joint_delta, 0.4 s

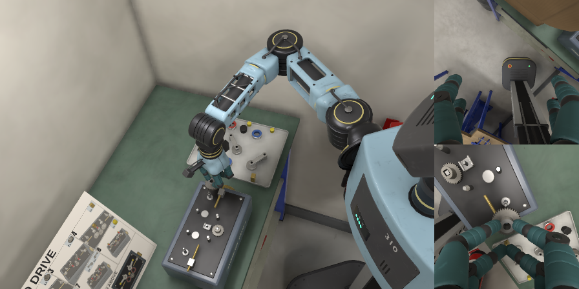R joints 78 86 -81 125 87 -88 103, 374 -340 1042, 0 0 -100, 44 -90 0, 12, tips 19 -14 130, 19 15 131, -19 5 128, -19 -6 128. L joints 112 50 -85 117 -67 103 -20, 379 162 1217, 0 0 -100, 0 -100 0, 112, tips 19 66 131, 19 -66 131, -19 -66 131, -19 66 131. Torso joints 793. Base. Camera 419 207 1978, -7 -57 -82, -96 25 -10

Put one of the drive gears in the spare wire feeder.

R542368434513476511609488t500514494i500477489m500486492r500514492 L503500498501502499501500 B500500500
